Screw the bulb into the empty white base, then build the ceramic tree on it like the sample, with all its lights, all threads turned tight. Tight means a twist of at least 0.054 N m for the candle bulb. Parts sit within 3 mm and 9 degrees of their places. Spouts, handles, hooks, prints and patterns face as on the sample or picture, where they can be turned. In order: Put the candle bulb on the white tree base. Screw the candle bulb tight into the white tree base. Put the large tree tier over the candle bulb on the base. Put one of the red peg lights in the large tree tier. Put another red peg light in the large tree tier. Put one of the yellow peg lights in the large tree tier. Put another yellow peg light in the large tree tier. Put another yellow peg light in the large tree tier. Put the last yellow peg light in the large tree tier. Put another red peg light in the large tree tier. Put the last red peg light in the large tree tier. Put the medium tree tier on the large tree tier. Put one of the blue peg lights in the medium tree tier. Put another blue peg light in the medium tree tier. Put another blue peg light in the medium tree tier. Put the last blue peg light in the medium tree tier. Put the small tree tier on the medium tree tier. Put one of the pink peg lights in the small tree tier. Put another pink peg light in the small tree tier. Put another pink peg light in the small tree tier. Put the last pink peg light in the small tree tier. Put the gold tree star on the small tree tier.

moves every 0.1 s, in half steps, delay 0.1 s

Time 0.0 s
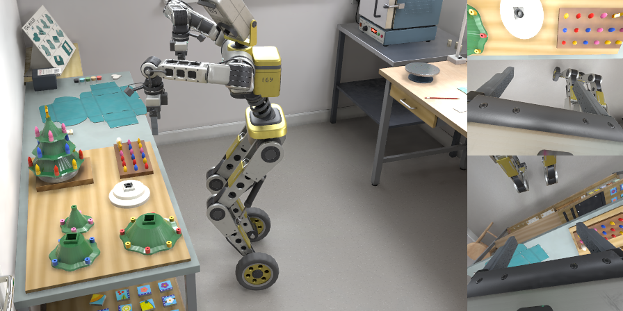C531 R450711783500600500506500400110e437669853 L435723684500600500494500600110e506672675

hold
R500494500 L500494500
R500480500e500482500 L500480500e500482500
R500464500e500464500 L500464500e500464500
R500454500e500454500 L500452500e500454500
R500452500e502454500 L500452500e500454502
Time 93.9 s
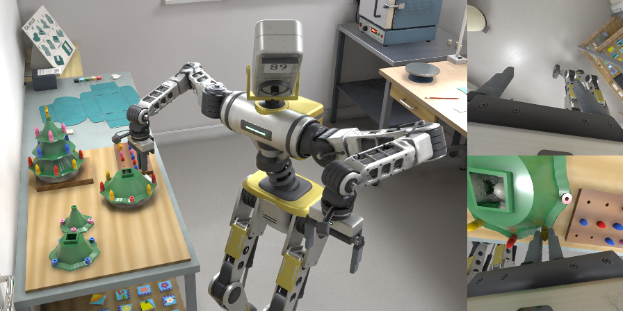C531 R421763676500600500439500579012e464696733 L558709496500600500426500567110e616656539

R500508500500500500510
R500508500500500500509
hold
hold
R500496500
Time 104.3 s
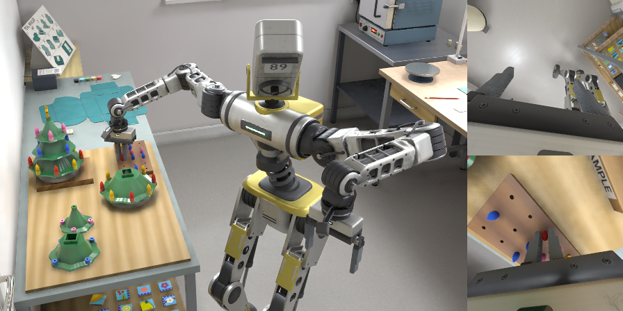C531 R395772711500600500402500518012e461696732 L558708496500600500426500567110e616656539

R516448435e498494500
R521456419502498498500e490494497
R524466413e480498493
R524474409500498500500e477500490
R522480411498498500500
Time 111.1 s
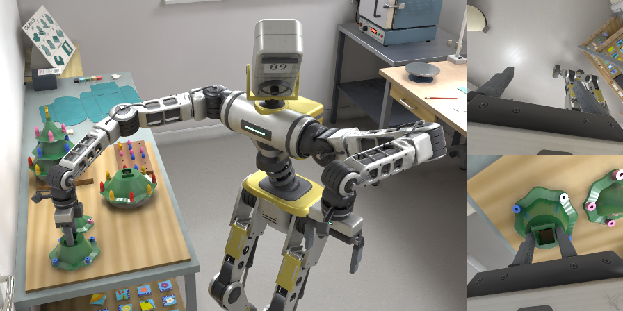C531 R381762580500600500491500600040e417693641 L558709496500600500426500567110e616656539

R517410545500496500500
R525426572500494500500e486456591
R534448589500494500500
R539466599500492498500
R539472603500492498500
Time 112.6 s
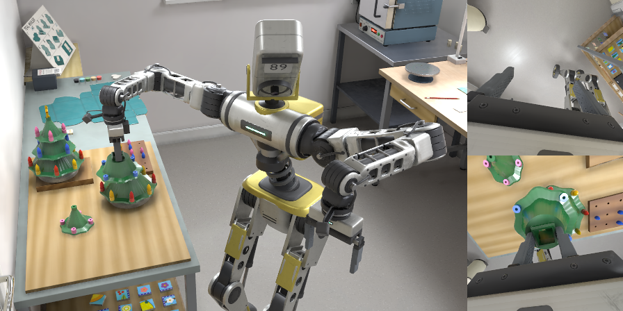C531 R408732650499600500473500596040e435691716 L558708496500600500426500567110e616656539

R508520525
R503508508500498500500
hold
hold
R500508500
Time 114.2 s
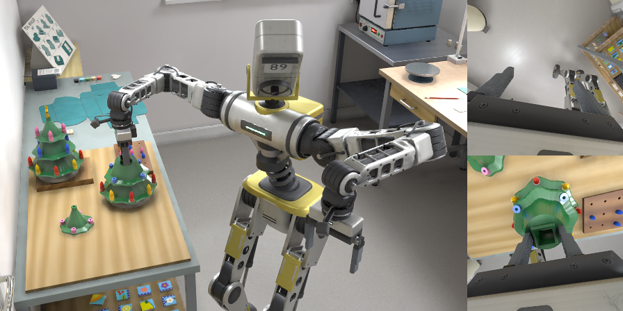C531 R410741657500600500470500596050e441694721 L558709496500600500426500567110e616656539

R500488500
R500464502
R499450520500496500500
R499454550500490500500
R501480574500484500471
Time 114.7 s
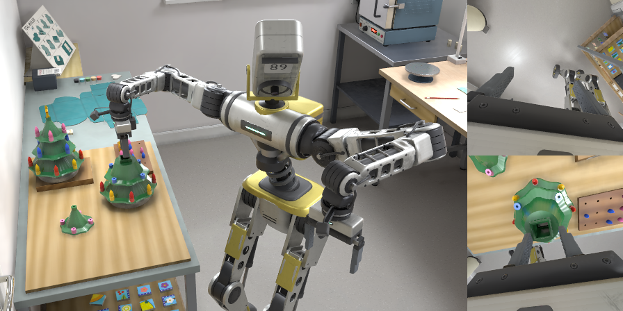C531 R410733660500600500468500595050e442694722 L558709496500600500426500567110e616656539

R502516586500482500500e567500541
R500542588500482500500e581488546
R500552588502482500500
R500560582502482500500
R499572572500484500500
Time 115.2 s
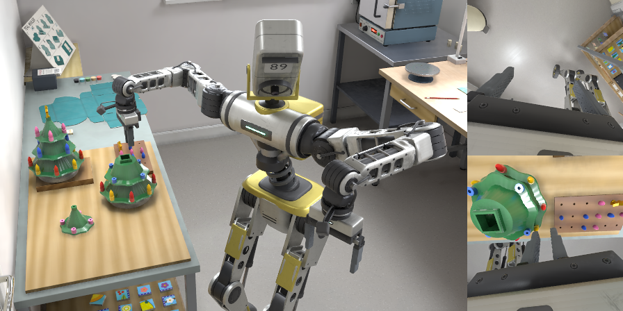C531 R410740683500600500453500588021e460695732 L558708496500600500426500567110e616656539

R500582556500488500500e539510511
R499590538500492500500e524514506
R501586522
R499570510
R500544502
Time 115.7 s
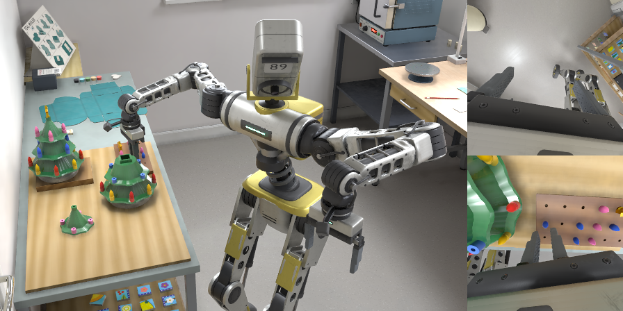C531 R410763695501600500446500584021e469697735 L558708496500600500426500567110e616656539

R500518498
hold
R500498500500498500500
R500498500
hold
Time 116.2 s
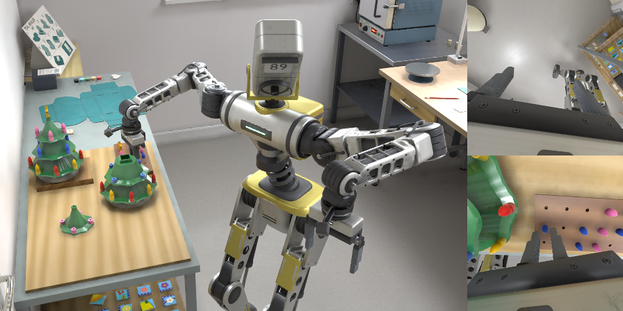C531 R410767695500600500445500584021e468696735 L558709496500600500426500567110e616656539

R500512500
R502532500e494506498
R502538500e496512498
R500526500
R500514500
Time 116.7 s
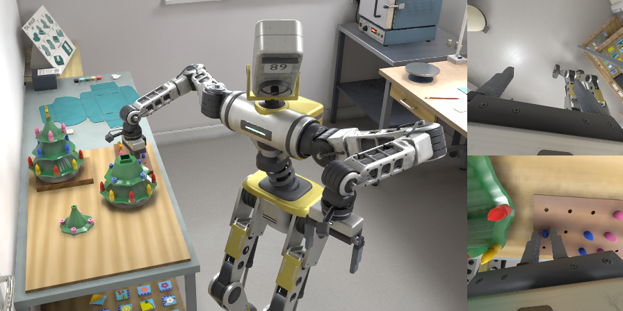C531 R411773695500600500446500584021e467698734 L558708496500600500426500567110e616656539

hold
hold
R500500500500500500479
hold
hold
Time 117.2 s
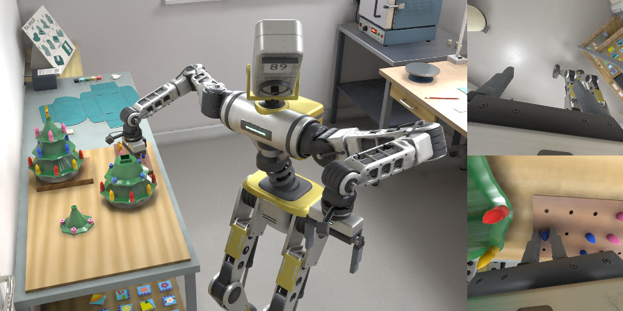C531 R411774695500600500446500584012e467698734 L558709496500600500426500567110e616656539

hold
R500494500
R500472500
R500448500
R500422500e516496505
R500402498e510494503
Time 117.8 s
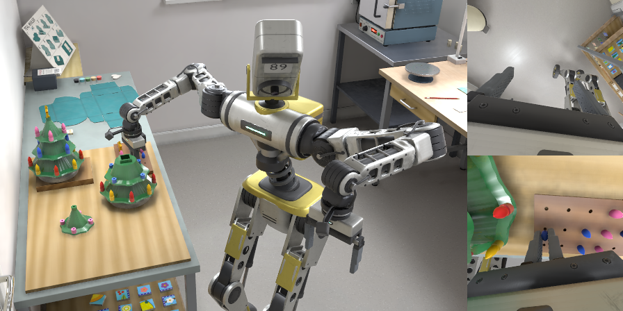C531 R410768695500600500445500584012e468697735 L558709496500600500426500567110e616656539

R499396488500498500500e498492500
R496400476500496500500e484494497
R491414453500492500500
R489428429500488500500
R486448411502486498500
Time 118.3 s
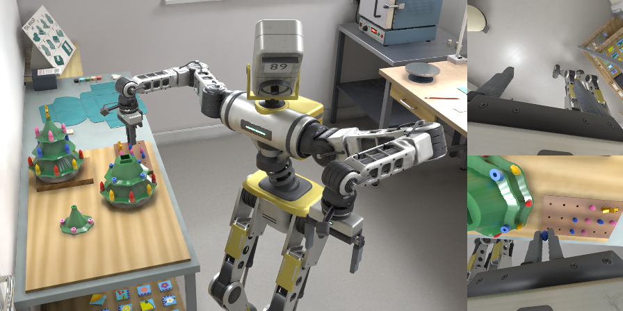C531 R410742689499600500443500582012e466695734 L558708496500600500426500567110e616656539

R485464403500484498500
R483472399500482500500
R485476399500482500500
R485482399498482500500
R485492399498482500500
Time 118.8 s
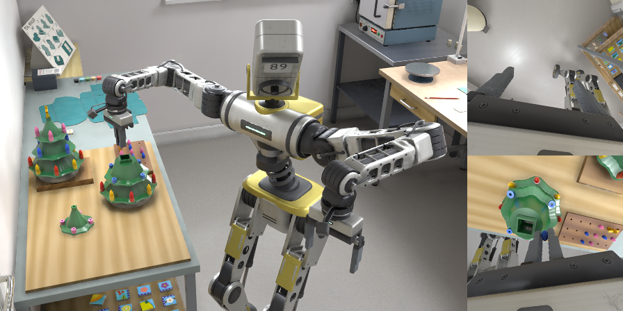C531 R406731663500600501431499572012e443690723 L558709496500600500426500567110e616656539

R486524411500484502500
R489554429500488502500
R493564459498492500500
R497556486
R498534498
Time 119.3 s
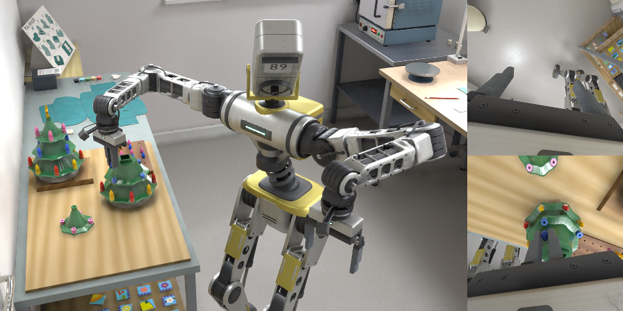C531 R403739642500600501422500562012e429689709 L558709496500600500426500567110e616656539

hold
hold
hold
hold
R502510500
R502518500
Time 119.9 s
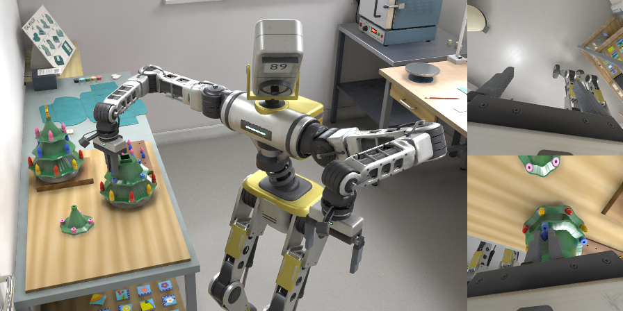C531 R402744642500600500422500562012e429689709 L558709496500600500426500567110e616656539

R500520502
R500518500
R500510500
hold
R500500500
